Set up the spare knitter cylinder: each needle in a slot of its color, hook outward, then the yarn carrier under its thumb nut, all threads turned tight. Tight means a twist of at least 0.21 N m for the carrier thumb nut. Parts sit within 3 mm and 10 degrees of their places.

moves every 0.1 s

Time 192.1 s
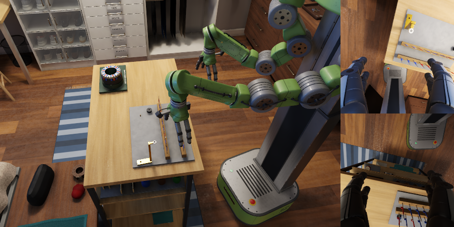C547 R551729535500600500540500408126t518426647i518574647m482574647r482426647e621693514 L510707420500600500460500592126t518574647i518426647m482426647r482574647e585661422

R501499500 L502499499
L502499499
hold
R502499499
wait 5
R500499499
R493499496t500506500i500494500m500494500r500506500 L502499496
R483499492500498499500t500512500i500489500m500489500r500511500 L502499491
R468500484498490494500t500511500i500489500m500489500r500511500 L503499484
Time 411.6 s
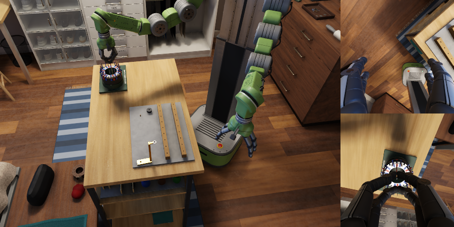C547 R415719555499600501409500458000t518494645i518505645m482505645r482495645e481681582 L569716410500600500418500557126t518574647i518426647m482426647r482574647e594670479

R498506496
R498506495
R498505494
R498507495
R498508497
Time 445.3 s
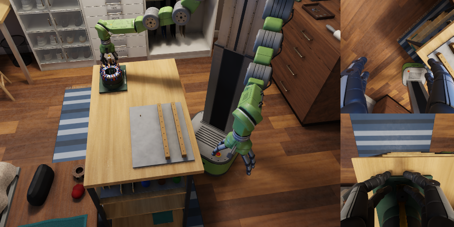C547 R402759602500600501599500517026t519479646i518521646m482524647r482479646e472679593 L563716390500600500418500557126t518574647i518426647m482426647r482574647e587670459

R501504473
R504504474m500491499
R513504486m500489498
R519504502m500492498
R511504515m500499499
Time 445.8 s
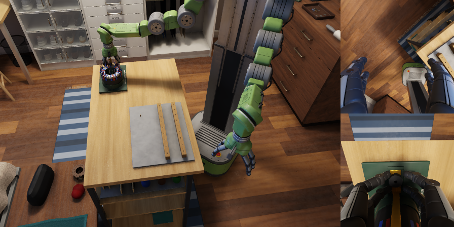C547 R409759593500600500599500517028t519478647i518521647m482519646r482479647e480684589 L563716389500600500418500557126t518574647i518426647m482426647r482574647e587670459

R499503523t500501500m500501500
R492504527
R489505525r500509498
R480506512r500513497
R474504498m500501500r500512497
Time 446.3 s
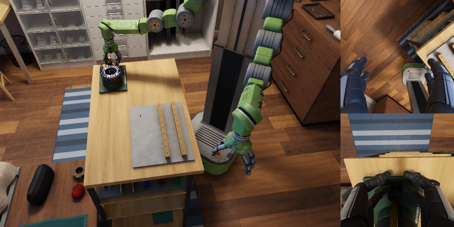C547 R406759604501600500599500517027t519479647i518521647m482520646r482478647e476681593 L563716390500600500418500557126t518574647i518426647m482426647r482574647e587670459

R482504485r500503499
R494504477r500499500
R501504473r500497501
R504504475m500492499
R513504488m500489499
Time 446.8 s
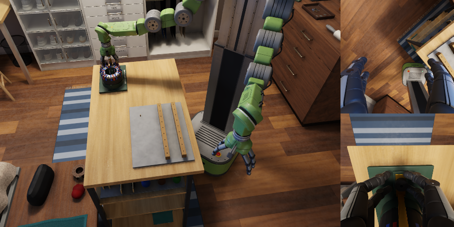C547 R405759594501600500599499517027t519479647i518521647m482525647r482480646e475681589 L564716390500600500418500557126t518574647i518426647m482426647r482574647e587670459

R518503503m500494499
R510504515m500499500
R499503523
R493504527
R489505525m500501500r500509498
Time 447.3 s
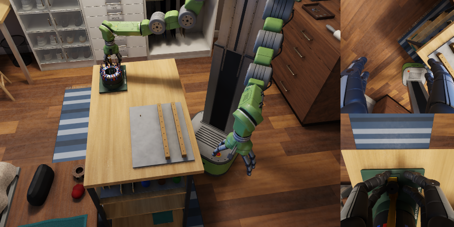C547 R409759600500600500599500517027t519478647i518521647m482520647r482468649e480684591 L564716389500600500418500557126t518574647i518426647m482426647r482574647e587670459

R480506512r500514497
R474505498r500512497
R482504485r500503500
R494504477r500498501
R501504473
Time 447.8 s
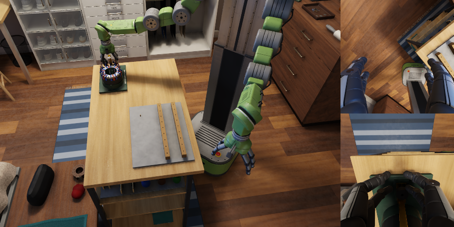C547 R403759600501600500599499517027t519478647i518521647m482528648r482481646e473680592 L563716390500600500418500557126t518574647i518426647m482426647r482574647e587670459

R504504475m500492499
R513503488m500489498
R518503503m500494499
R511504515m500499500
R499503523m500501500
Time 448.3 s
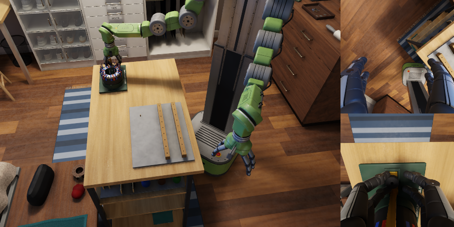C547 R410759595500600500599500517028t519478647i518521647m482519646r482477647e482685589 L564716389500600500418500557126t518574647i518426647m482426647r482574647e587670459

R492504527
R489505525m500501500r500509498
R480506512r500513497e491490505
R474505498r500511497
R482503485r500503499
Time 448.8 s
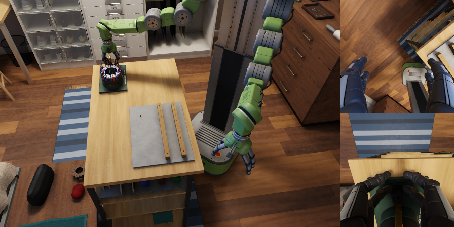C547 R404759603501600500599499517027t519478647i518521647m482521647r482481646e473679593 L563715390500600500418500557126t518574647i518426647m482426647r482574647e587670459

R495504477r500499501
R501504473
R504504475m500491499r500498501
R512503488m500490498r500499500
R518503503
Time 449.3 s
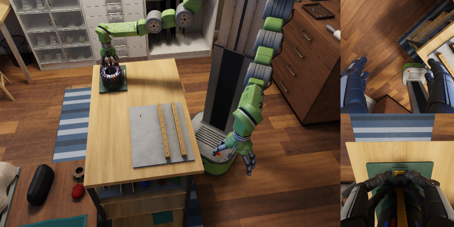C547 R406759593500600500599500517027t519478647i518521647m482521647r482479647e477682588 L564716389500600500418500557126t518574647i518426647m482426647r482574647e587670459

R510504516m500499500
R499503523m500501500
R493504526
R490505524m500501500r500510498
R480506512r500514497
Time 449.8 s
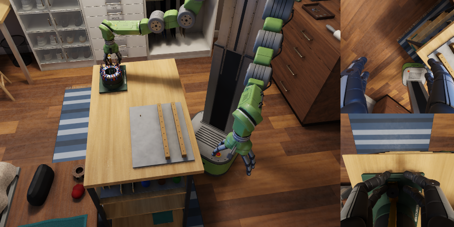C547 R408759602500600500599500517027t519478647i518521647m482521646r482472648e479682593 L563716390500600500418500557126t518574647i518426647m482426647r482574647e587670459

R474505498r500512497
R482503485r500502500
R494504478r500498501
R500504473
R504504475m500491499
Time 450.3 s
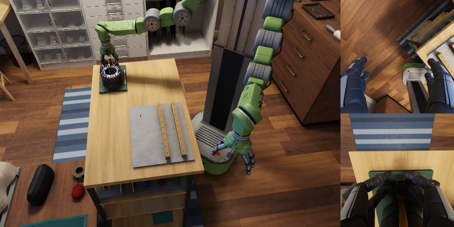C547 R404759597501600500599499517027t519478647i518521647m482529648r482480647e474680590 L564716390500600500418500557126t518574647i518426647m482426647r482574647e587670459

R513503488m500489498
R518504503m500494499
R510504516m500499500
R499503523m500501500
R493503527
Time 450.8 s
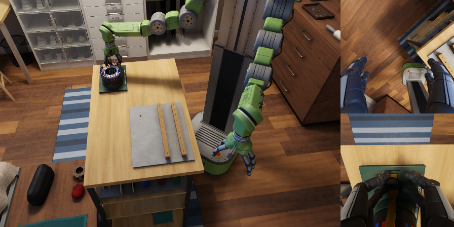C547 R409759597500600500598500517027t519478647i518521647m482520647r482471649e481684590 L564716389500600500418500557126t518574647i518426647m482426647r482574647e587670459

R489505525m500501500r500510498
R480506512r500514497
R474504498r500512497
R482503485r500502499
R494504477r500498500
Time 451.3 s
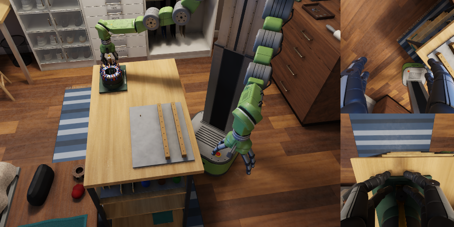C547 R403759602501600500599499517027t519478647i518521647m482522647r482482646e472679593 L563716390500600500418500557126t518574647i518426647m482426647r482574647e587670459

R501504473r500497501
R500504474m500492499
R497504485m500490498
hold
Rm500499500
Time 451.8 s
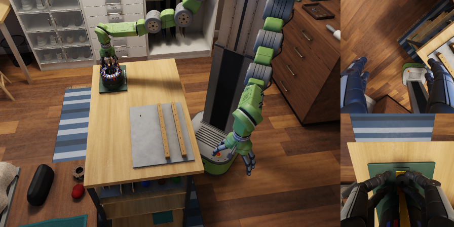C547 R404759593500600500599499517030t519478647i518524647m482520646r482479647e475681589 L563716390500600500418500557126t518574647i518426647m482426647r482574647e587670459

Ri500496499
R500504499
R512504501i500495499m500501500
R518504505
R511503514500501500500
